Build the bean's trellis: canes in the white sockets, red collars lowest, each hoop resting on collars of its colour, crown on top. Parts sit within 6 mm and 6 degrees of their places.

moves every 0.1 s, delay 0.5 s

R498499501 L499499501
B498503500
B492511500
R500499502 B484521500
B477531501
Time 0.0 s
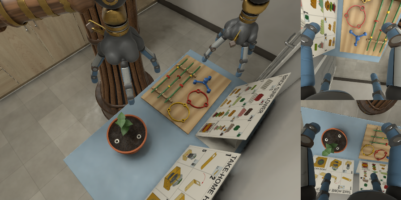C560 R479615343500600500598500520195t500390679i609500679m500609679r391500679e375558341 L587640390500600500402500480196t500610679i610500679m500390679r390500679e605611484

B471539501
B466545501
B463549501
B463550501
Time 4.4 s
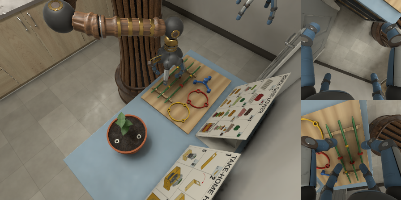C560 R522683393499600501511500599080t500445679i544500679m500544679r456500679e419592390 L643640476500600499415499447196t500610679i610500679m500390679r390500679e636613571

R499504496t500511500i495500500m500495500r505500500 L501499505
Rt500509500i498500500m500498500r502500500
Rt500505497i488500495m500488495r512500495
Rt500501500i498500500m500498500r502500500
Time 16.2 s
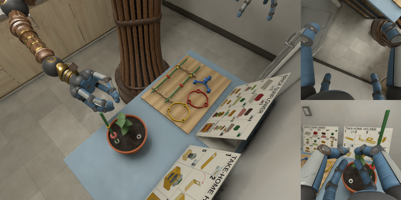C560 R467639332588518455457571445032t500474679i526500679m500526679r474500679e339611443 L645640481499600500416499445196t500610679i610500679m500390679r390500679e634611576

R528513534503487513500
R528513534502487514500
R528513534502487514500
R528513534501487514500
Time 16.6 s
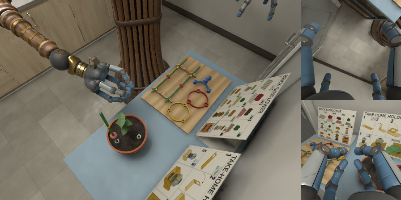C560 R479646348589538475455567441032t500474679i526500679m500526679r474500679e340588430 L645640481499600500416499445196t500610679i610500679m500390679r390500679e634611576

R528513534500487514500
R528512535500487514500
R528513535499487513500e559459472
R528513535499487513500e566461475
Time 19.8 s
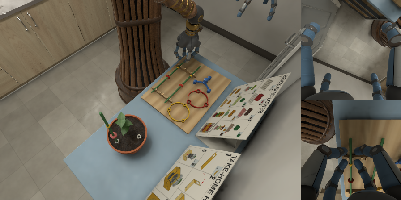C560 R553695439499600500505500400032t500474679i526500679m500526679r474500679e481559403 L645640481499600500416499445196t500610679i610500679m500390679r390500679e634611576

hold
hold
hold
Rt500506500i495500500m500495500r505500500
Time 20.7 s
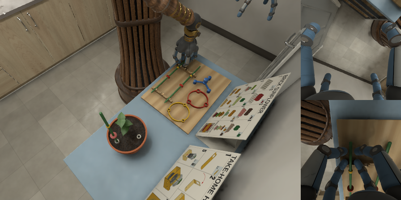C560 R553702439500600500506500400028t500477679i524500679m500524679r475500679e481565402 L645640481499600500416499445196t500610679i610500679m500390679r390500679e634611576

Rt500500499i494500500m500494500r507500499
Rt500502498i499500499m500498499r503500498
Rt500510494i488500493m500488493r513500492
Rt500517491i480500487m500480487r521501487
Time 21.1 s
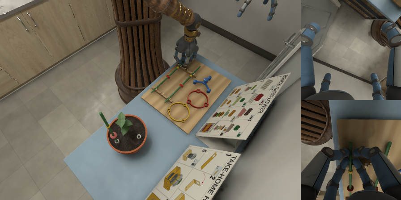C560 R553702439500600500506500400016t500483680i519500679m500518679r482500680e481565402 L645640481499600500416499445196t500610679i610500679m500390679r390500679e634611576

Rt500517491i480499487m499480487r521501487
Rt500512494i485498491m499486492r514502492
Rt500511494i484497490m498485491r515502491
Rm498484490r516502490
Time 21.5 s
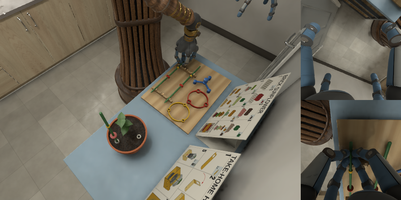C560 R553702439500600500506500400009t500485678i514501677m501514678r486499678e481565402 L645640481499600500416499445196t500610679i610500679m500390679r390500679e634611576

Rt500511493i483496489
R499493500
R499481500t500513492i480496487m498481488r519503488
R496467496502502499500t500514491i478496486m498479486r521503487
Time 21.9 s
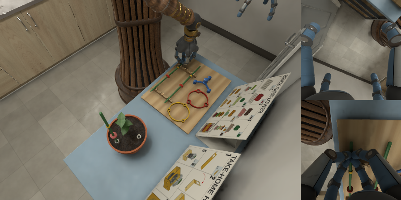C560 R553702439500600500506500400004t500489677i513502677m501512677r488499677e481565402 L645640481499600500416499445196t500610679i610500679m500390679r390500679e634611576

R490457490504505496500t500511494i483496490m497484490r517501489
R485454484506508494500t500511493i482496488m497482488r519500487
R480457479508511492500t500513492i480496486m497479486r521500486
R478461475509513490500t500515490i477496484m497477484r524501483
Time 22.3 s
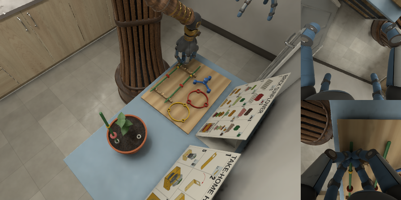C560 R553697439501600500505500400003t500489677i512501677m501512677r489499677e480563402 L645640481499600500416499445196t500610679i610500679m500390679r390500679e634611576

R477464473509513489500t500516490i475496483m497475483r525501482
R477465473509513489500
R477465474508513488500
R477465474507513488500e432493499
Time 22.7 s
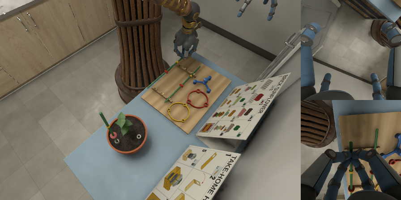C560 R547678431512599509492510401003t500489677i512501677m501512677r489499677e461551395 L645640481499600500416499445196t500610679i610500679m500390679r390500679e634611576

R476465474507513488500e433496503
R476465474507513487500i476495483m496476483r526501481e433499507
R476465474505513487500e435502511
R476466473504513487500e438505514
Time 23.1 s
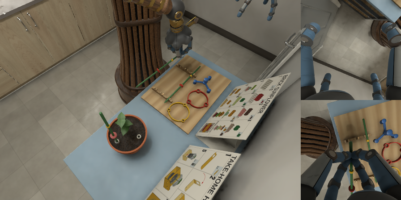C560 R538662420531594516476524406003t500490677i512501677m501512677r489499677e430545390 L645640481499600500416499445196t500610679i610500679m500390679r390500679e634612576

R476467473504513486500e440507517
R476468473504513486500
R475469472503513486500m495476483r527501480
R474470472502513486500
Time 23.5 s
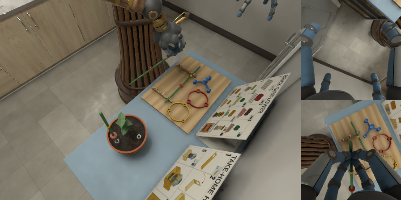C560 R528647408551584515464537414003t500490677i512501677m501512677r489499677e401543394 L645640481499600500416499445196t500610679i610500679m500390679r390500679e634612576

R474471472501512486500
R474471471500512486500
R474473470500513485500t501515491i476494483m494476483r528501479
R474474470499513485500
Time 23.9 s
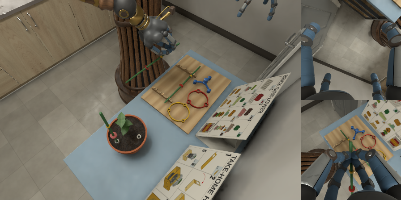C560 R520634397568573509458548423003t500490677i512501677m501512677r489499677e375545402 L645640481499600500416499445196t500610679i610500679m500390679r390500679e634611576

R473475470498513486500
R473476469498513486500
R473477469497513486500
R472478468496513486500t501514491m493477484r529502478
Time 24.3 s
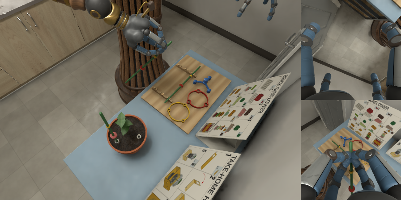C560 R508620382583555493455559433003t500490677i512501677m501512677r489499677e355552414 L645640481499600500416499445196t500610679i610500679m500390679r390500679e634611576

R472478468495513487500e495470513
R472480468495513487500e502459508
R472481468494513487500e500476507
R471484466494514487500e497498505
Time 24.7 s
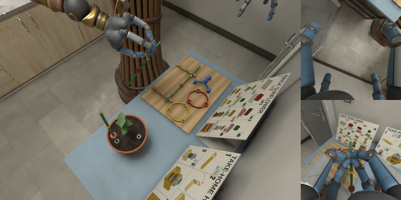C560 R498610369589539476455565439003t500490677i512501677m501512677r489499677e342557426 L645640481499600500416499445196t500610679i610500679m500390679r390500679e634611576

R470487465493514488500t501514491i477493483r529502477
R470492465493512490500
R471497465494510492500
R475500469496507494500t501514491m492477484r530502476
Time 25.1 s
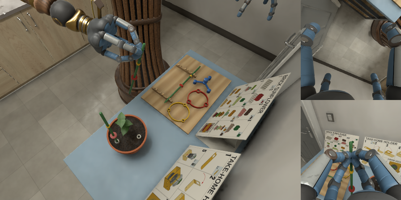C560 R486600354588518457457569442003t500490677i512501677m501512677r489499677e340547431 L645640481499600500416499445196t500610679i610500679m500390679r390500679e634612576

R481503477498503497500t501512493i479493486m492480487r528502479e496521501
R487503486499501499500t501508496i485492490m491486491r523503483e500512499
R493502494t501508496
R497500499t501508495
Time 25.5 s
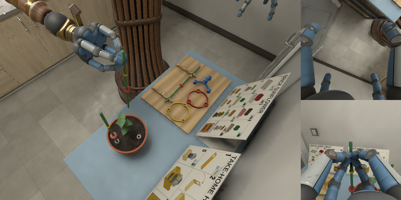C560 R472596335580500440458571443003t500490677i512501677m501512677r489499677e337555433 L645640481499600500416499445196t500610679i610500679m500390679r390500679e634612576

Rt501509495
hold
hold
R500503499500501498500
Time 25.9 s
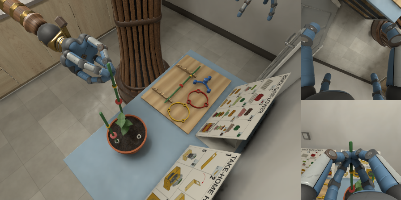C560 R467597329579497439458571443004t500489678i512501677m501512677r489499677e336561433 L645640481499600500416499445196t500610679i610500679m500390679r390500679e634612576

R500508498501501496500t501509495i485492490m490486491r524503482
R500510498t501509495
R499508499t501509495
R499508501t501509495m490487491
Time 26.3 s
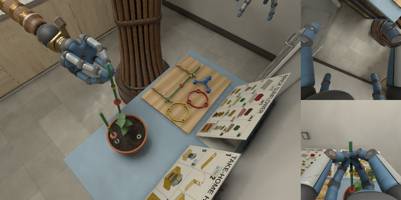C560 R467597329579497439458571443004t500489678i512501677m501512677r489499677e336561433 L645640481499600500416499445196t500610679i610500679m500390679r390500679e634612576

R499511502t501509495
R499520501t501509495
R499529501t501509495m490487492
R499533501t502509495
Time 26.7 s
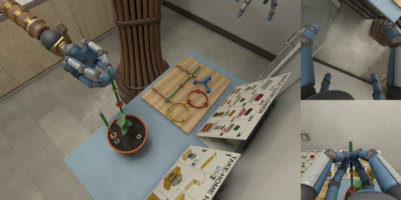C560 R468601328578495438460573444004t500489678i512501677m501512677r489499677e336566432 L645640481499600500416499445196t500610679i610500679m500390679r390500679e634612576

R499533501t502509495e506518494
R499526501t502509495e506513494
R500517501t502509495e504509496
R499508501t502509495i486491490m489487492e502505498
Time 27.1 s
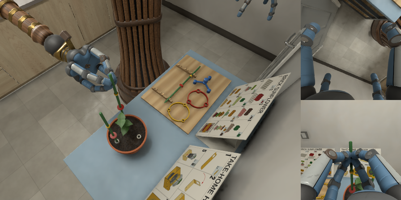C560 R468610328578495438460572444004t500489678i512501677m501512677r489499677e337573431 L645640481499600500416499445196t500610679i610500679m500390679r390500679e634612576

R499502501t502509495e502501498
Rt502509495e501501499
Rt502509495
Rt501507496i489496493m492491494r518502487
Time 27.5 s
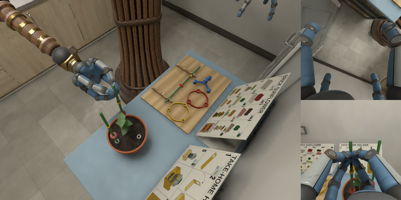C560 R468622328579495438460573444004t500489678i512501677m501512677r489499677e339579430 L645640481499600500416499445196t500610679i610500679m500390679r390500679e634612576

Rt500502499i496498498m497497498r506501496
Rt500499500i501500500m500501500r499500500
Rt500499500i501500500m500501500r499500500
Rt500498500i502500500m500502500r498500500
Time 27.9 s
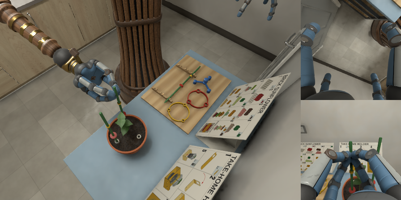C560 R468622328578495438460572444004t500489678i513501677m501512677r489499676e339580430 L645640481499600500416499445196t500610679i610500679m500390679r390500679e634612576

Rt500495500i505500500m499505500r495500500
Rt500489500i511500501m499511501r489500501
Rt500489501r489500502
hold
Ri503499501m499504501
R498499502r498501501
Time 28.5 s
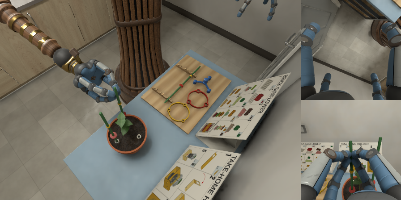C560 R468622328578495438460573444010t500486678i515501677m501515677r486499677e339580430 L645640481499600500416499445196t500610679i610500679m500390679r390500679e634612576

R490499509
R483500518i501500500
R489505526501501500500r499500500
R500510531503502500500
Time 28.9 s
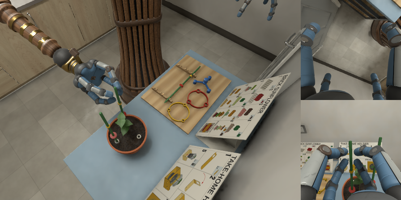C560 R468622328578495438460573444031t500475679i525500679m500525678r476499679e339580430 L645640481499600500416499445196t500610679i610500679m500390679r390500679e634612576

R510512527505503500500e494526515
R517511520507504500500e499523507
R519509517508505500500e506500491
R521510519509506501500e512479477
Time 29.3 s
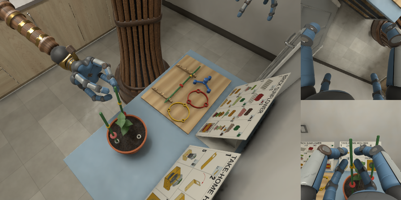C560 R463623335578496437459573445031t500475679i526500679m500526678r475500679e334580436 L645640481499600500416499445196t500610679i610500679m500390679r390500679e634612576

R524513521511508502500
R527514522514509502500
R530515524515510501500
R533517526515511502500
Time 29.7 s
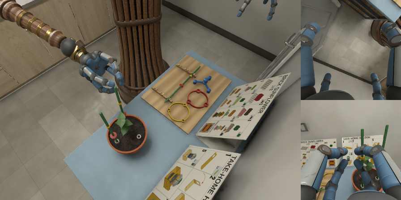C560 R469628344574502433457578455031t500475679i526500679m500526678r474500679e333586438 L645640481499600500416499445196t500610679i610500679m500390679r390500679e634611576

R533517526516511502500
R533517526516511502500
R533517526516512502500
R534516526516512502500
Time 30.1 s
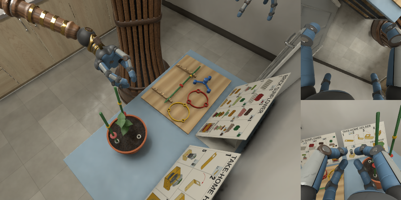C560 R483636355563519425450584480031t500475679i526500679m500526678r474500679e344576423 L645640481499600500416499445196t500610679i610500679m500390679r390500679e634611576

R533516526516511501500
R533516526516511501500
R533516525516511502500
R533516525516511502500
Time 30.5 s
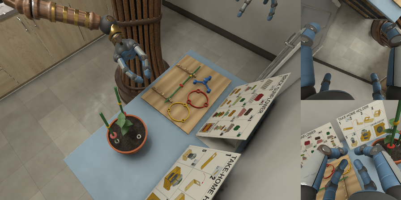C560 R495644364551537422446584505031t500475679i526500679m500526678r474500679e364577406 L645640481499600500416499445196t500610679i610500679m500390679r390500679e634611576

R533517525516511501500
R533517525516511501500e557518491
R533517525516511502500e556514493
R533516525515511502500
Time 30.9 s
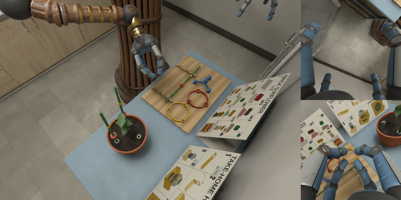C560 R510652375537557427448578534031t500475679i526500679m500526678r474500679e388585395 L645640481499600500416499445196t500610679i610500679m500390679r390500679e634611576

R532516525515511501500
R532516524516511501500
R532517524516511501500
R532517524515510501500
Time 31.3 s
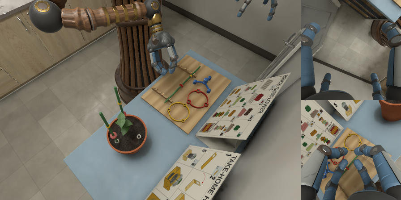C560 R526662388523576439455563563031t500475679i526500679m500526678r474500679e412594391 L645640481499600500416499445196t500610679i610500679m500390679r390500679e634611576

R532517524515510501500
R532517524515511501500
R531518524515511501500
R531518523515510501500
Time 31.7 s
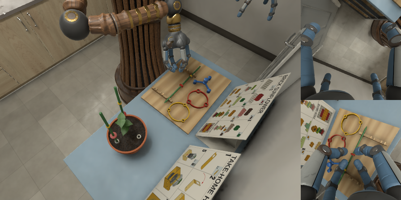C560 R540670399512589456466545583031t500475679i526500679m500526678r474500679e432604393 L645640481499600500416499445196t500610679i610500679m500390679r390500679e634611576

R531519523515510501500
R529521522515510500500
R526522520512508500500e526512516
R522522517508506500500e523509514
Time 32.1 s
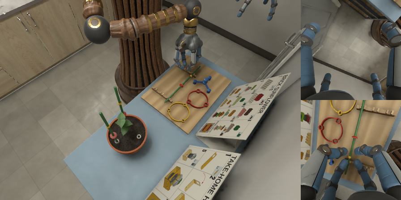C560 R553678409504597474478526594031t500475679i526500679m500526678r474500679e449613399 L645640481499600500416499445196t500610679i610500679m500390679r390500679e634611576

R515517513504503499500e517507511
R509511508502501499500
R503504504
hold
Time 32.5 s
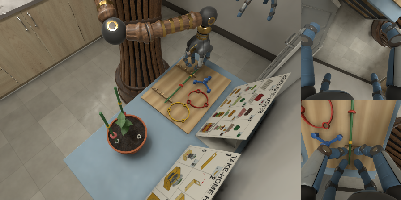C560 R566687419500600496492504600031t500475679i526500679m500526678r474500679e463620407 L645640481499600500416499445196t500610679i610500679m500390679r390500679e634611576

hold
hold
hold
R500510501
